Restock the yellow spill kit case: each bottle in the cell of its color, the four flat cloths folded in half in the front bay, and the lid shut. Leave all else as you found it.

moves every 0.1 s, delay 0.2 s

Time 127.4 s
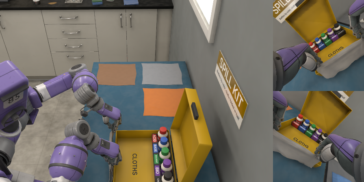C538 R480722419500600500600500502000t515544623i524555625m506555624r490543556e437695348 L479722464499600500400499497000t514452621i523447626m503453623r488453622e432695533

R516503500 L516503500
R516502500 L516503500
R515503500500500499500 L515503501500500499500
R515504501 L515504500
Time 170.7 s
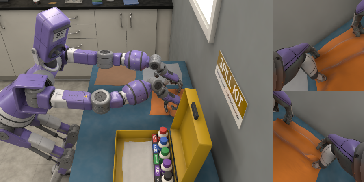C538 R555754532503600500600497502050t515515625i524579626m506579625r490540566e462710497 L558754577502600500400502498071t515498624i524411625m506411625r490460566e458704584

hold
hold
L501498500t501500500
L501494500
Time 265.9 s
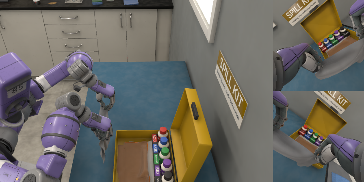C538 R471703434500600500600500501000t514536623i525547624m505550623r490543556e433681365 L471703479500600500400500499000t519460623i523446624m507452626r490456555e427684547

B498485500
B499486500
B499489500
B499490500
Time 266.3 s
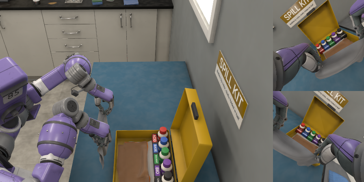C538 R471703427500600500600500501000t514536623i525547624m505550623r490543556e432681357 L470703472500600500400500499000t519460623i523446624m507452626r490456555e426684540

B499493500
B499494500
hold
hold
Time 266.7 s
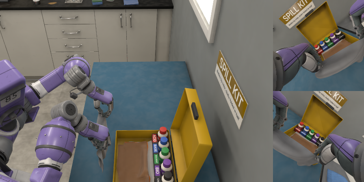C538 R470703423500600500600500501000t514536623i525547624m505550623r490543556e432681353 L470703468500600500400500499000t519460623i523446624m507452626r490456555e426684536

hold
hold
hold
hold
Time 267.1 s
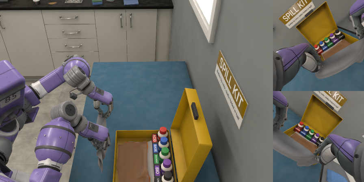C538 R470703423500600500600500501000t514536623i525547624m505550623r490543556e432681352 L470703468500600500400500499000t519460623i523446624m507452626r490456555e426684535

hold
hold
hold
R500502499 L500502499
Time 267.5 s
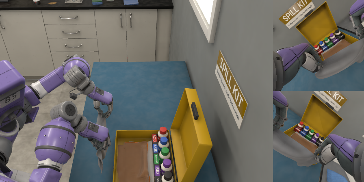C538 R470703422500600500600500501000t514536623i525547624m505550623r490543556e432681352 L470703468500600500400500499000t519460623i523446624m507452626r490456555e426684535

R501505499 L501505499
R501509498 L501509498
R502512498 L501512498
R502514497 L501514497
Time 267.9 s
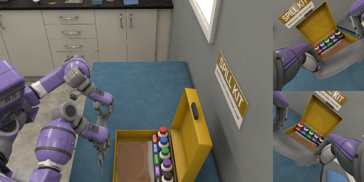C538 R470704422500600500600500501000t514536623i525547624m505550623r490543556e432681352 L470704467500600500400500499000t519460623i523446624m507452626r490456555e426684535

R503514497 L502514496500499500500
R502515497 L502515496
R503515497 L502515496
R503515497 L502515497
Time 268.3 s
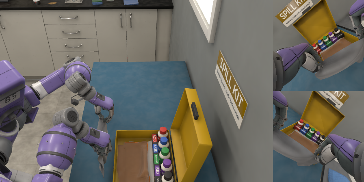C538 R471710421500600500600500502000t514536623i525547624m505550623r490543556e432685350 L471710466500600500400500498000t519460623i523446624m507452626r490456555e427687535

R504514497500499501500 L503514497
R505512498 L505513497
R507511498 L507511498
R510509499 L509509499
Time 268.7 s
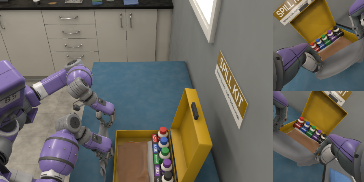C538 R473716420500600500600500502000t514536623i525547624m505550623r490543556e432688348 L472716465500600500400500498000t519460623i523446624m507452626r490456555e428690534

R512507499 L511507499
R513506500 L513506499
R515504500 L515505500
R516504501500500499500e502499503 L515504500
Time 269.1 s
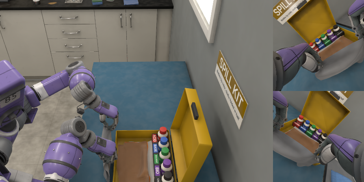C538 R477719419499600500600501502000t514536623i525547624m505550623r490543556e432691348 L476719464500600500400500498000t519460623i523446624m507452626r490456555e429692534

R515504501 L515503501
R515503500 L515503500
R515503500 L516504500
R516504500 L516504500
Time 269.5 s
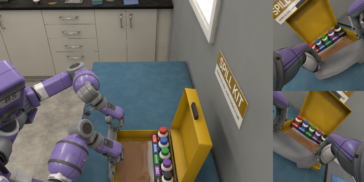C538 R483721420500600500600500502000t514536623i525547624m505550623r490543556e433691350 L482721464500600500400500498000t519460623i523446624m507452626r490456555e431693532

R515505500 L515505500500499499500
R514506500500500499500 L514505500
R514506500500500498500 L514506500500500498500
R514507500500500497500 L514507501
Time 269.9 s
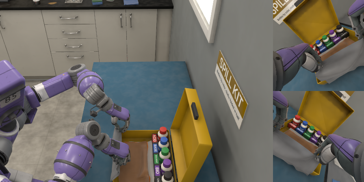C538 R489723420500600500600500502000t514536623i525547624m505550623r490543556e435693351 L488723464500600500400500498000t519460623i523446624m507452626r490456555e432694530

R513508500500500497500 L513509500500500497500
R513509500500500497500 L513509500500500497500
R512509500500500497500 L512509500500500497500
R512509501500500497500 L512509501500500497500
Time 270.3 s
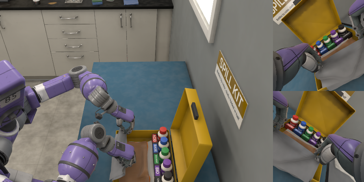C538 R495726420503600500600497502000t514536623i525547624m505550623r490543556e436695352 L494726464503600500400503498000t519460623i523446624m507452626r490456555e433696529

R513509501500500497500 L512509500500500497500
R513510501501500497500 L513509500500500497500
R513510499 L513510500500500497500
R512510499500500497500 L513510500500500497500
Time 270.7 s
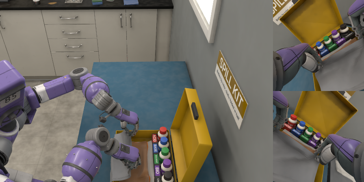C538 R500729420507600500600493503000t514536623i525547624m505550623r490543556e437697354 L499729465507600500400507498000t519460623i523446624m507453626r490456555e434698529

R512509500500500497500e502503503 L512509500500500497500
R512510501500500497500e502502503 L512510500500500497500
R512509500 L512510501
R512510500500500498500 L512511500500500498500
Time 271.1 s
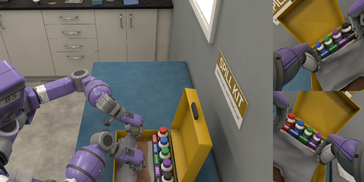C538 R506733420511599500599489502000t514536623i525546624m505550623r490543556e437700354 L504733465511599500401511498000t519460623i523446624m507453626r490456555e435701527

R512510500500500497500 L512509500500500497500
R511511500500500497500 L511511500500500497500
R511510500500500497500 L511510500500500498500
R511509500 L511509500500500498500
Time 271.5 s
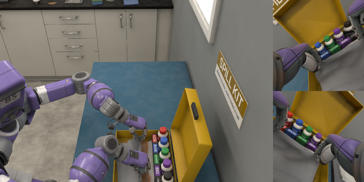C538 R511738420514599500599486503000t514536623i525546624m505550623r490543556e438702356 L510737465514599500401514498000t519460623i523446624m507453626r490456555e435703526

R510508500500500498500 L510508500500500498500
R507507500 L507507501500500498500
R505505501 L505505500
R503503500500500499500 L503503500
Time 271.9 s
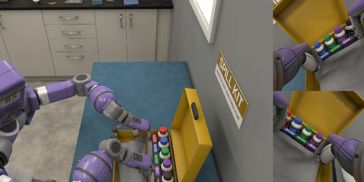C538 R515741420517599500599483502000t514536623i525546624m505550623r490543556e439704357 L514741465517599500401517498000t519460623i523446624m507453626r490456555e436706525

R501501500
L500500500
hold
hold
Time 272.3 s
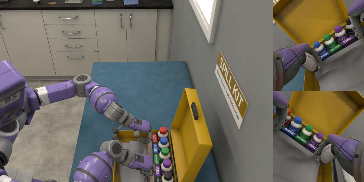C538 R516742420518598500598482502000t514536623i525546624m505550623r490543556e439705358 L515742465517598501402517498000t519460623i523446624m507453626r490456555e436706524

Rt502511496i498497499m501500499r500499502 Lt498489495i499501499m498504496r500501503
Rt501500499i500510501m501510501r500499505 Lt497502499i500493501m499491499r500501505
Rt501492501i501518501m501516502r500498509 Lt496512501i500488501m500482500r500503508
Rt501489501i500519501m500516502r500498508 Lt496515502i501488502m500481501r500501506
Rt500490502i500514500r500499505 Lt497514502i500493501m500486501r500501505
Ri499506500m500503501r500500503 Lt499505500m499495500r500501503
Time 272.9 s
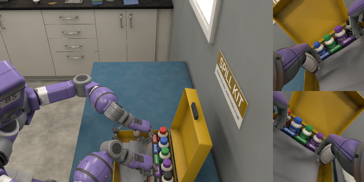C538 R516742420518598500598482502011t515534623i525558625m506561624r490541562e439705358 L515742465517598501402517498010t516465623i523438625m507441625r490459562e436706524

Rr500500501 Lt500501500
Ri499500500 Lm500501500
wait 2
R500496500t500501500 L500496500
R500492500500500501500 L500492501
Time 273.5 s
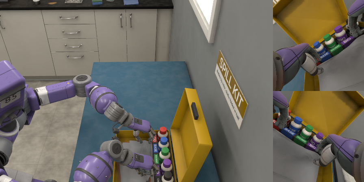C538 R516742420518598500598482502026t515526625i524567625m506567626r490540566e439705358 L515742465517598501402517498025t515473624i523433626m506433625r490460566e436706524

R499487499 L499487501500500501500
R498484499500500501500t500498500i500502500m500502500 L498485501t500503500i500497500m500497500
R497481499t500492500i500508500m500508500 L496481501t500508500i500492500m500492500
R496479500500500502500t500486500i500513500m500513500e499487500 L495478501500500501500t500513500i500486500m500487500
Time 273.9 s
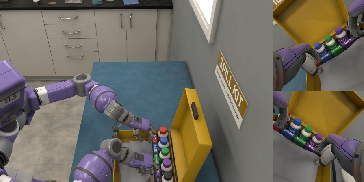C538 R516739420517599500599483502025t515527625i523567625m506567626r490540566e439704358 L515739465517599501401517498025t515473624i523433626m506433625r490460566e436705524

R494478500t500486500i500514500m500514500e499485500 L495478501t500513500i500487500m500487500
R494478500i500509500 L494479500500500501500
R493479499 L493479500
R493478500 L493478500
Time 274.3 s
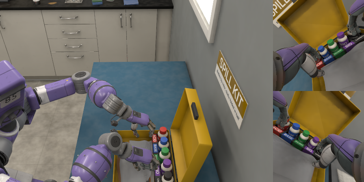C538 R514731420515599500599485502048t515515625i524579625m506578626r490540566e439699358 L513731466516599500401516498048t515484624i523421626m506421625r490460566e436701525

R493479500500500501500 L493479500500500501500
R493479500 L493480500
R493480500 L493480500
R494483500 L494483500
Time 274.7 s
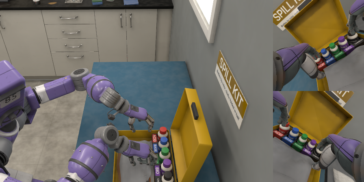C538 R511722420515599500599485502057t515511625i524583625m506583626r490540566e438695357 L510722466515599500401515498056t515489624i523418626m506417625r490460566e436697525

R495487500 L495486500
R497490500 L496490500
hold
R500498500
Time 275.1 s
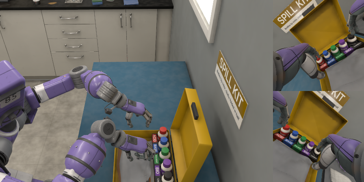C538 R509715420514599500599486502057t515511625i524583625m506583626r490540566e438692357 L508715466514599500401514498056t515489624i523418626m506417625r490460566e435693525

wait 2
Rt500499500i500501500m500499499
Rt500494501i498507501m499489496
Rt500486500i495515500m499470479
Rt500481499i494519499m499464462
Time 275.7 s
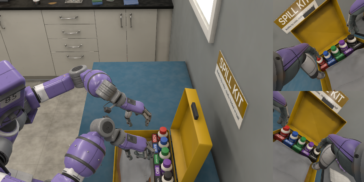C538 R508714420514599500599486502057t515511625i524583625m506583626r490540566e438691358 L507714465514599500401514498056t515489624i523418626m506417625r490460566e435692525

Rt501483498i494516498m500473458
Rt500489498m500489473
Rm501497486
Rm501500493
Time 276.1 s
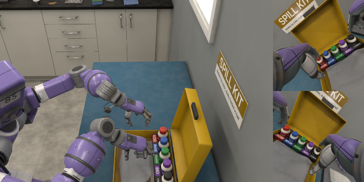C538 R508714420514599500599486502068t515492624i518603625m505546590r490540566e438691358 L507714465514599500401514498056t515489624i523418626m506417625r490460566e435692525

hold
R500499501 L499499501
R500497503498498499500i499502499 L497499504500500501500
R501494505496496496500 L495499508e494496509
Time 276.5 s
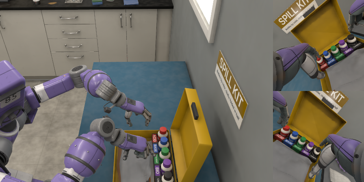C538 R508714420514599500599486502071t515488623i516604624m506544575r490540566e438691358 L507714465514599500401514498056t515489624i523418626m506417625r490460566e435692525

R502491507493493494500 L493499512e493496511
R502489509492492493500 L491498515500500501500
R502489510491491493500 L489498516
R502488511491490492500e499491503 L489498518500500502500
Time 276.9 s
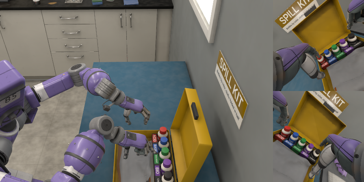C538 R509711421519598496598481509071t515488623i515603625m506544574r490540566e438690359 L505713468514599500401514498056t515489624i523418626m506417625r490460566e433691528

R502487511490489491500 L488498518
R502487511490489491500 L488498518
R502489510490490492500 L489498517500500501500
R503488510491490492500 L489498517500500502500
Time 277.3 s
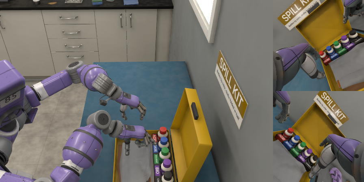C538 R510706425531594487593473525071t515488623i515603625m506544574r490540566e438686361 L500713475512599500401512498056t515489624i523418626m506417625r490460566e429691534

R502487511491490492500 L489498518
R502487511491490491500 L489498518500500502500
R502488510490490491500 L488498518
R503488510490490491500 L488498518
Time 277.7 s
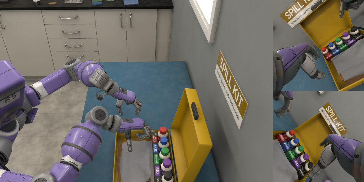C538 R512701429544587480585467542071t515488623i515603625m506544574r490540566e438684362 L496712482510599500401510498056t515489624i523418626m506417625r490460566e424692540

R502488510490490492500 L489498518500500501500
R502488510491489492500 L489498518500500502500
R503488510491489492500 L488498518500500502500
R503488509491490491500e498493501 L488498517
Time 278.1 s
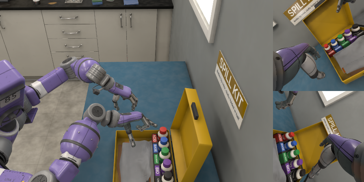C538 R513696433558578475573464558071t515488623i515603625m506544574r490540566e438683363 L491711490509600500400509498056t515489624i523418626m506417625r490460566e419693545

R503488510490490491500 L489498518500500501500
R502488509490490492500 L489498518500500502500
R503488509490490492500 L489498518
R503488509491490491500 L489498517500500502500
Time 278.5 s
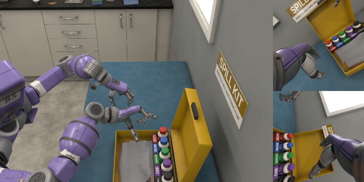C538 R515690437570567475559465573071t515488623i515603625m506544574r490540566e438680364 L486710497507600500400507498056t515489624i523418626m506417625r490460566e413694550

R502489509491490491500 L488498517
R502489509491490492500 L488498518500500501500
R503489509490489492500 L489498518500500501500
R503488509490489492500 L489498518500500502500
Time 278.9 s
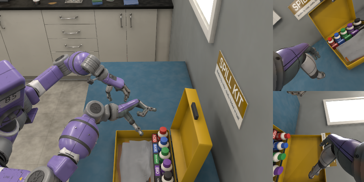C538 R516685441581554478544470585071t515488623i515603625m506544574r490540566e437679364 L481710504505600500400505498056t515489624i523418626m506417625r490460566e408694554

R503488509491490491500 L489498518
R503488509491490491500 L488498517500500502500
R503488509490490492500 L489498517
R503488508490490492500 L489498518
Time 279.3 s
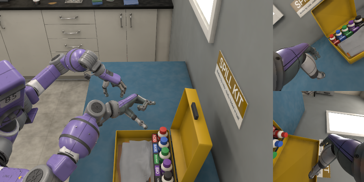C538 R517679445590541484527478594071t515488623i515603625m506544574r490540566e437677364 L476709512503600500400503498056t515489624i523418626m506417625r490460566e401695558

R504488508491490491500 L488499518500500501500
R503489508491490492500e496491501 L489499517500500502500
R503490507492491493500e496489503 L490498515
R502490506493492494500e497492502 L492498513500500501500
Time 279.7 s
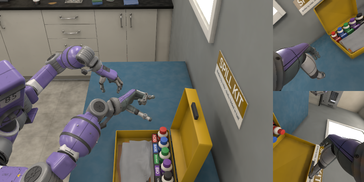C538 R519674449596528492511489599071t515488623i515603625m506544574r490540566e436675365 L471708519502600500400502498056t515489624i523418626m506417625r490460566e395696560

R502493505495494495500e500498502 L493499510
R502496503497496497500e501501501 L496500506
R501499501 L499500503
hold
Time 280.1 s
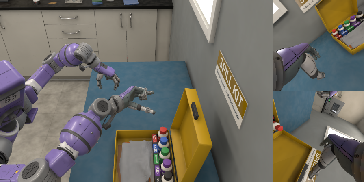C538 R520670452598519501499498600071t515488623i515603625m506544574r490540566e435672366 L468707524500600500400500498056t515489624i523418626m506417625r490460566e391697562

hold
hold
B503498500
B511491500
B522483500
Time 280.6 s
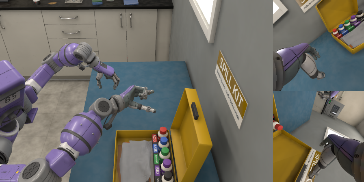C538 R520669453598518502498499600071t515488623i515603625m506544574r490540566e435672366 L467707525500600500400500498056t515489624i523418626m506417625r490460566e390697562

R503502498500500500500 B529477500
B529477500
B521483500
hold
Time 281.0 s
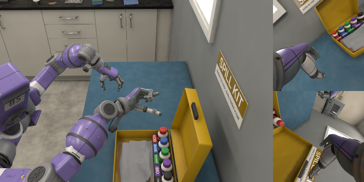C538 R527669447598518502498499600071t515488623i515603625m506544574r490540566e442672361 L474707519500600500400500498056t515489624i523418626m506417625r490460566e397697557

hold
hold
hold
hold
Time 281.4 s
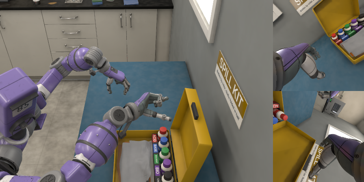C538 R533670443598518502498500600071t515488623i515603625m506544574r490540566e448673356 L480707515500600500400500498056t515489624i523418626m506417625r490460566e403697552

hold
L499500500
R500500500
hold
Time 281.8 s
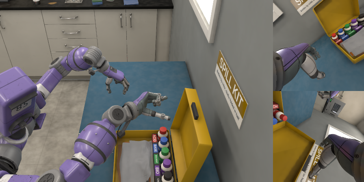C538 R533670443598518502498500600071t515488623i515603625m506544574r490540566e448673356 L480707515500600500400500498056t515489624i523418626m506417625r490460566e403697553

hold
R504501500
R508501500
R513502501
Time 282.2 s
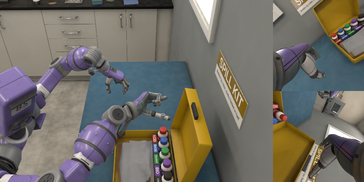C538 R533670443598518502498500600071t515488623i515603625m506544574r490540566e448673356 L480707515500600500400500498056t515489624i523418626m506417625r490460566e403697553

R516503500
R520504500
R522504500
R523504501
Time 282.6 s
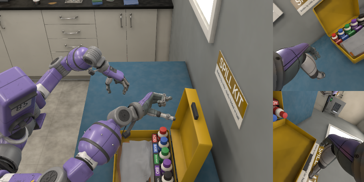C538 R538671443598518502498500600071t515488623i515603625m506544574r490540566e449673359 L480707515500600500400500498056t515489624i523418626m506417625r490460566e403697553

R522503501
R521503500
R519504500
R515503501500500499500
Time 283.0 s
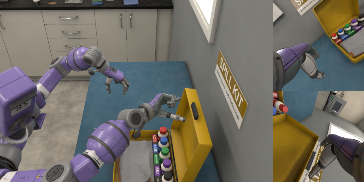C538 R548672444598518502498500600071t515488623i515603625m506544574r490540566e451675365 L480707515500600500400500498056t515489624i523418626m506417625r490460566e403697553

R511502500
hold
Re500496502
R500500500
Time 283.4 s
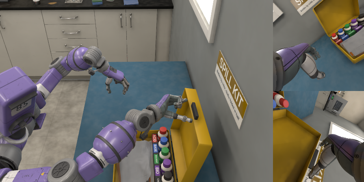C538 R554673444598517502498500600071t515488623i515603625m506544574r490540566e454678370 L480707515500600500400500498056t515489624i523418626m506417625r490460566e403697553

hold
hold
R502500500
R504501501t500503501i500497501
R507501501t500505502
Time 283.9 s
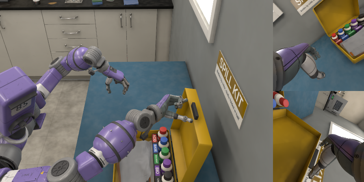C538 R554673444598517502498500600071t515488623i515603625m506544574r490540566e453677370 L480707515500600500400500498056t515489624i523418626m506417625r490460566e403697553

R509502500
R510502500
R510503500499500500500t500505501i500494501m500500499
R508501500t500501500i500499500m499500500
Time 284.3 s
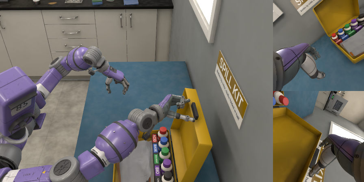C538 R556673444598517502498500600065t515492624i515600625m506544574r490540566e454679373 L480707515500600500400500498056t515489624i523418626m506417625r490460566e403697553

R506501500t500507501i500495501m500500499r500500499
R503501500t500499499i500504499m500500501r500500501
Rr500500501
Rt500496499r500500501
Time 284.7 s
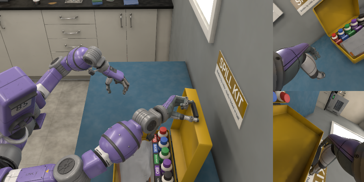C538 R559674444598517502498501600060t515495625i515597626m506544574r490540566e456681377 L480707515500600500400500498056t515489624i523418626m506417625r490460566e403697553

Rt500502500i500498500
Rt500509500i500492500
Rt500513500i500488500
Rt500512500i500490500
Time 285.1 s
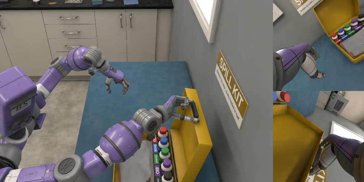C538 R560675444598517502498501600061t515496624i515598626m506544575r490540567e456681377 L480707515500600500400500498056t515489624i523418626m506417625r490460566e403697553

Rt500504500i500498500r500500499
Rt500512501i500489501m500500497r500500497
Rt501521500i501480501
Rt501525499i502476500m500500497r500500497
Rt501526498i502475499m500500497r500500497
